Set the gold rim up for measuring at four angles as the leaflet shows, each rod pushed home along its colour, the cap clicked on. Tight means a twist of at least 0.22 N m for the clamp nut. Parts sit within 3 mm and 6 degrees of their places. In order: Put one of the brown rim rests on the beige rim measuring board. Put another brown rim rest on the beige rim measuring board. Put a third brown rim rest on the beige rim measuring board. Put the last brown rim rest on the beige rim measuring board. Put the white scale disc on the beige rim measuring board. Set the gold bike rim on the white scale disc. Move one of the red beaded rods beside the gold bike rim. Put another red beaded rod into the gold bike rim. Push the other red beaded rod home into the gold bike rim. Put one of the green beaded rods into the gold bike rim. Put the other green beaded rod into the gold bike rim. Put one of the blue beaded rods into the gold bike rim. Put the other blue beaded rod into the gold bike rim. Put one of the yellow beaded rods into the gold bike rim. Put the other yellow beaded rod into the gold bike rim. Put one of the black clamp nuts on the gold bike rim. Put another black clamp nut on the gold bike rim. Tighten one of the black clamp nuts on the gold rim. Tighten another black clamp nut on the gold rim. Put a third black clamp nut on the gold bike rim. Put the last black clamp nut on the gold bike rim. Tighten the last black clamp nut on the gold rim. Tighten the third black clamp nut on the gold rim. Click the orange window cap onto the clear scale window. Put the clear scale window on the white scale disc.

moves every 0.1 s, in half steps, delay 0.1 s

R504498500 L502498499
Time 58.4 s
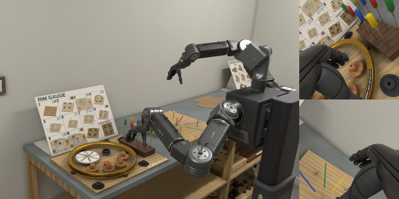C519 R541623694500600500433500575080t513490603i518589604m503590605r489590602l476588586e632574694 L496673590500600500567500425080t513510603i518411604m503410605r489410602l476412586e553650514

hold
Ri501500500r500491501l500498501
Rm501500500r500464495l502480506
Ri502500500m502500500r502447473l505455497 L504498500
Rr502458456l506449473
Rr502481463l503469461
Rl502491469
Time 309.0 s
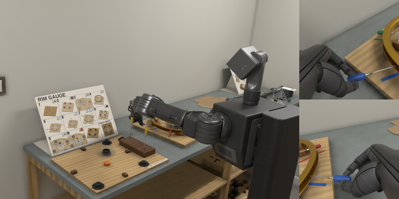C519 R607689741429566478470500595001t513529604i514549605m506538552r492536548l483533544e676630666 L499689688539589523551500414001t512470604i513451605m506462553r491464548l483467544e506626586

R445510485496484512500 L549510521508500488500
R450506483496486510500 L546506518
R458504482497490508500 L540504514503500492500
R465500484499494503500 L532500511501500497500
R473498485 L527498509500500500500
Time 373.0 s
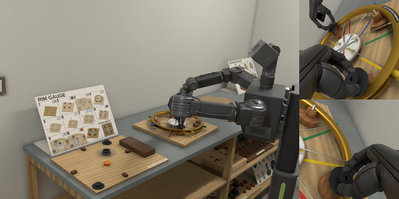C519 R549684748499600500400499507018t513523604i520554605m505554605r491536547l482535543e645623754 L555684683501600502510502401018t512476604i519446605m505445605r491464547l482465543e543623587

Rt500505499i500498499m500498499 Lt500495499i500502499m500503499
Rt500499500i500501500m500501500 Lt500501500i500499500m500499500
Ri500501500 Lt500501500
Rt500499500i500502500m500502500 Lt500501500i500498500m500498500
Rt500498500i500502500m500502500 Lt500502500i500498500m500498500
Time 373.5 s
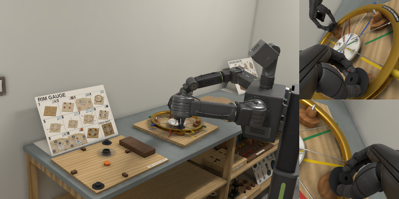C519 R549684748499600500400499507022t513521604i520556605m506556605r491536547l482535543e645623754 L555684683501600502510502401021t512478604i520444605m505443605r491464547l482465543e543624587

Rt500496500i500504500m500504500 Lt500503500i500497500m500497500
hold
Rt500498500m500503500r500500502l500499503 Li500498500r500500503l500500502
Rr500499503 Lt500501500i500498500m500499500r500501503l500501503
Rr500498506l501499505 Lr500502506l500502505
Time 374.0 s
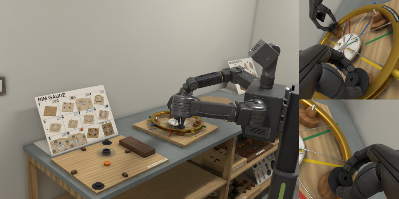C519 R549684748499600500400499507029t513518604i520560605m506560605r491536548l481534544e645623755 L555684683501600502510502401028t512481604i520441605m505440605r491464549l482465544e543623587

R501502497500500496500 L500502500494500500500t501501500r500501503l500501503
R501508497499500487500r500500503l500500502 L498506501485500500500r500500503l500500503
R501508497499500487500r500500502l500500501 L498506501485500500500r500500502
R502506499500504489500i500501500l500500501 L498504501489502500500r500501502
R502506499500536494500r500500502 L499506498494528500500r500500502l501500501
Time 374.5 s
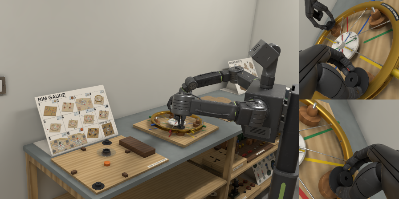C519 R549684748504600500400504507030t513518604i520560605m506561605r491534554l482534548e644622754 L555685683501600496510496401029t513482604i520440605m505440605r491466554l481467549e543622590

R502508499500578496500i499500500 L499506498496564501500r500500501
R502508499499616498500m499499500 L501506497498596501500
R502508499499636498500e442488478 L501506497500612500500
R503508501500644500500m500498500e425486470 L501506497500620500500i501500501
R503508501502646499500i500500501e404472454 L501506497499622498500m500499501
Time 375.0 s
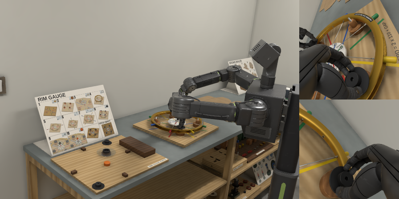C519 R549684747505600496421506561031t513518604i520561605m505561605r491534555l482534549e639621753 L555684683497600494463494407030t513482604i520439605m505440605r491466555l482467549e544626591

R502508499501646497500m500499501e390452436 L501506497499624498500
R504508499501644497500e381438418 L501506497499620498500i500501500e518524583
R504498500503612497500e406442426 L502498499502594499500i500501500
R504486500e442454448 L502486499500554500500m500500499
R503484501502498499500e494464485 L502482499500490500500
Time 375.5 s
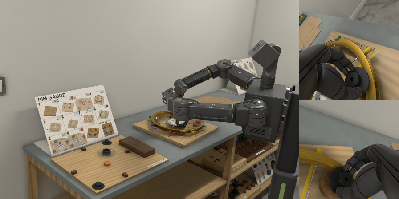C519 R549684747500600494499506600029t513518604i520560605m505560605r491534555l482534549e620611742 L555684683495600498409495458030t513482604i520439605m505439605r491466555l482467549e546633604

R504484499500436500500m500501500e539482523 L502482499499430503500
R505488496500390500500l500499501e573500548 L503490497499388503500m500500501
R504492494500368500500e591538565 L503494497501366502500m500500501
R503496497500362500500e596546563 L501496497502360499500
R502498499501360502500l501500500 L500496500504360499500
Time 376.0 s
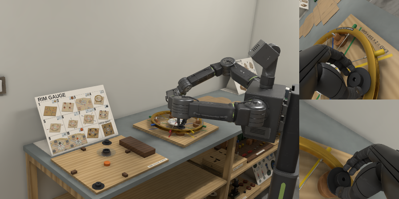C519 R549682747504600494452507587030t513518604i520561606m505561606r491534556l481533550e627608745 L555682683495600494443492418029t513482604i520440606m505439605r491466555l482467549e544628596

R503498501501362502500 L502498499506362498500
R502498499499362503500 L504498499506364498500
R502498499499362503500 L506498498504362500500
R500496500500362504500 L502496499504360500500
R498496501498360505500 L500496500503356503500e514484568
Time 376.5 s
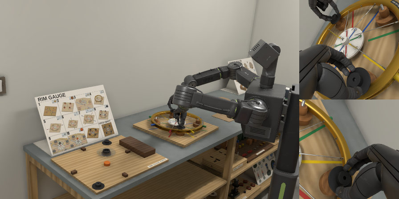C519 R550683747509600500401509513030t513518604i520561606m505561606r491534556l482533550e641616752 L555683683503600492531492405029t513482604i520440606m505439606r491466555l482467549e545614593

R498496501498358505500 L498496501503356503500e522480588
R499498498497356503500 L500496500501356504500e539452609
R500498496495356504500 L501498497501356502500e563424626
R500504494495382504500 L500504496500382504500e564430612
R501516493i500499499 L500514496500422504500
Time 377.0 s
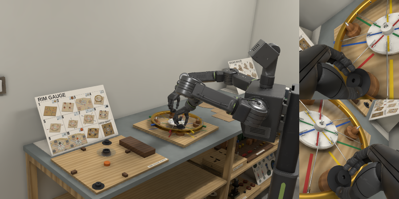C519 R549683748505600506432507427030t513518604i520561606m505561606r491534556l482533550e635625751 L555683683507600499595492471029t513482604i520440606m505439606r491466555l482467550e550608609

R501520493498492501500 L500518496499488503500e520482529
R500516496502556499500 L501514497498554501500e491496478
R501508497502604499500i500501500 L501508497498604501500e460526426
R502506499502630499500 L501506497498632501500i500499500e447548399
R500506500498638501500i500502501 L501506497500640500500
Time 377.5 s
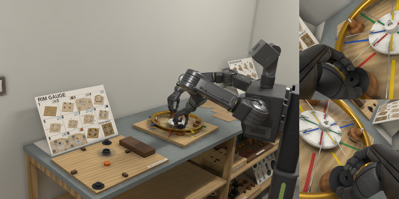C519 R549684748505600505424507436029t513518604i520559605m505560605r491534556l482533550e633627751 L555684683505600498592494461029t513482604i520439605m505440605r491466555l482467550e554602614

R500508500499638503500i500502501 L499506498500642500500m500499500
R502508499499634503500m500502501 L501506497500638500500e485504435
R502506499499626503500i500503501e493466494 L501506497500630500500i500501500
R502506499499622503500i500504501m501502501 L500506500500624500500e490520470
R500508500501620502500 L498506501502620499500e479572470
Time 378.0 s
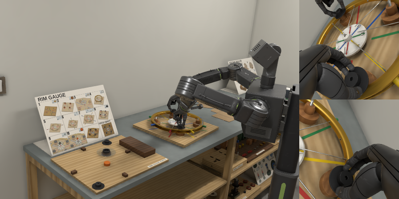C519 R550684747507600499402507520029t513518604i520559605m505560605r491534556l482533550e641617753 L556685683501600493525493403030t513482604i520438605m505439605r491466555l482467550e547606598

R500508500501622502500i500504501 L498506501502622499500
R500506500503628501500m500502501 L499506498501628497500i501501500m501499500
R500506500502634499500e416488458 L500506496501638497500
R501506502502640499500i500505501e403486446 L503506497501644497500e503584557
R503506501502642499500i500506501e396482434 L503506497501646497500
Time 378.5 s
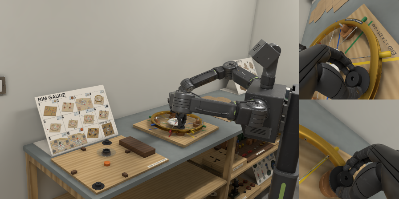C519 R549684747503600494450506586029t513518604i520558605m505560605r491534556l482533550e632615749 L555685683495600494444493417030t513482604i520438605m506439605r491466555l482467550e544622595

R503498501502614499500m500503501e415476439 L504498499501616497500i500503501
R503486501i500507501 L504486499
R503482501502502499500i500507501e493472488 L502482499499504498500m499501500
R502484499502440499500e535474516 L504484499500440500500
R503488497500394500500i500498500m500499500e563490539 L503488497498392501500i500499499
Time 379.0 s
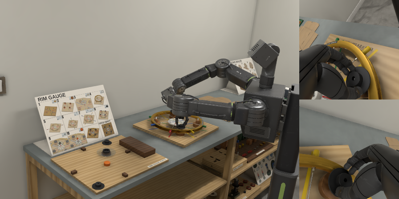C519 R549683748501600494500506600033t513518604i520565606m505562606r491534556l482533550e619610740 L555683683495600497410494457029t513482604i520441606m505439605r491466555l482467550e546628605

R504494494500370500500i500496499e586526558 L503494497500368500500
R502496495499364503500 L502496499502362499500
R502498499499368503500m500499499 L503498501504366499500
R501498502500372504500 L502498499504372499500e517398495
R502498499500374504500 L504496499504376500500e516426509
